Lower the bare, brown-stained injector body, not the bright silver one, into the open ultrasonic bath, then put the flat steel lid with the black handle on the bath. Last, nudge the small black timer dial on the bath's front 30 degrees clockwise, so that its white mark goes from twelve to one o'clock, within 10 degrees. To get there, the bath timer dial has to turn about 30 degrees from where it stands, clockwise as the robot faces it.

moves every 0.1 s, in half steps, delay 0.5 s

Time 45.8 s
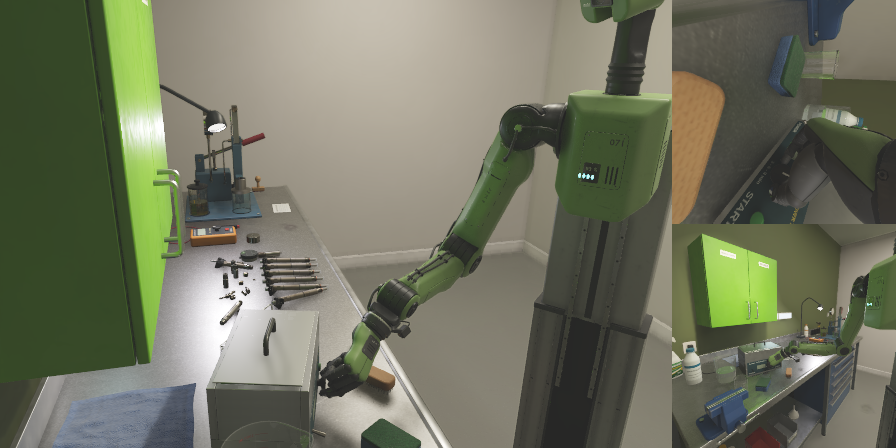C519 R496665465420559513500521402018t515523624i516570625m506543574r490540566e578626539

R500500500t502525493i503477492
R500500500498500501500m500500497r500500497
R500500500494500502500t502525493i504477492m500500497r500500497
R498500501488502501500t502525492m500500497
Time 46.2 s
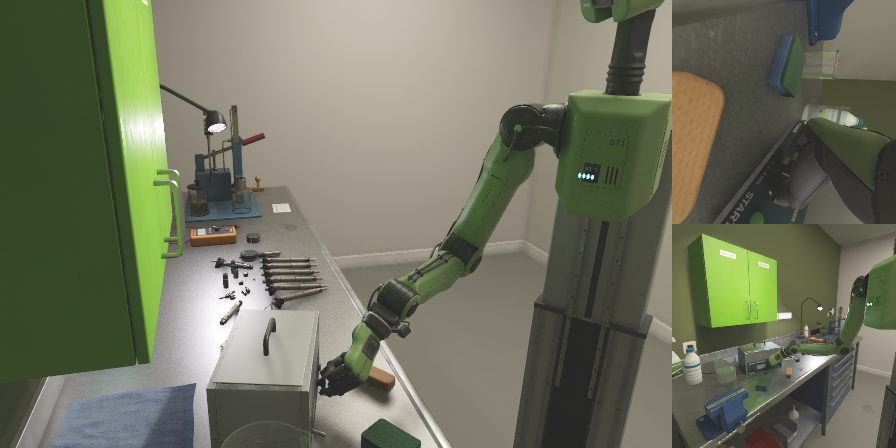C519 R497665465420559513500521402018t515523624i516568625m506543574r490540566e578626539

R498500501481502501500t501517495i502485495m500500497r500500497
R500500503474502501500t501514496i500487496m500500497
R500502503467502501500t502517495i501484495m500500497r500501497
R498500501464502501500t504519495i502481494m500500497r500501497
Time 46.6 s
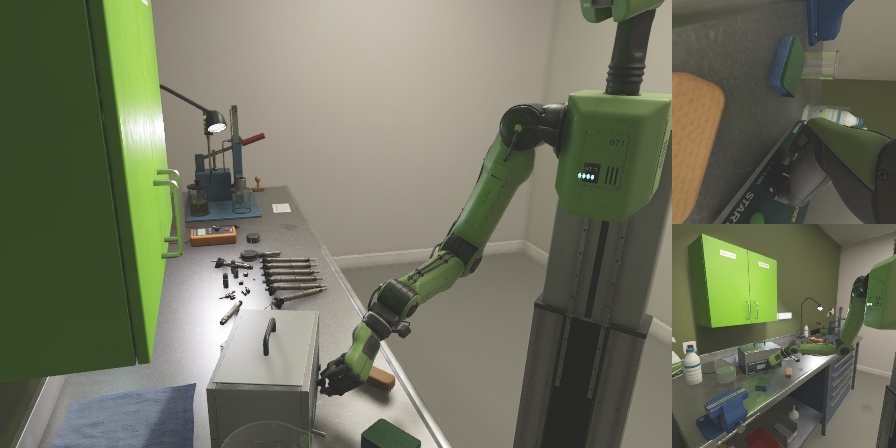C519 R497665465420559512500520402014t515525624i515565625m506543571r490541563e578626540

R498500504463500499500t505522494i503479493m500500497
R498500504463500499500t505524493i503477492m500501498r500501498
R498500504466500497500
R498500504471498496500t504524492m500501499r500501499
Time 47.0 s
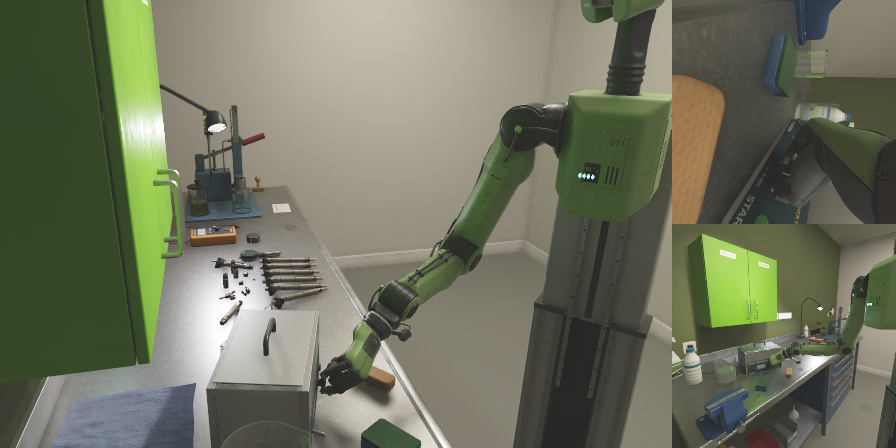C519 R497665465420559505498505400014t514526624i516566625m506544567r490541559e579625545

R497502502478498496500
R498502501486500498500
R497500500493500497500
hold
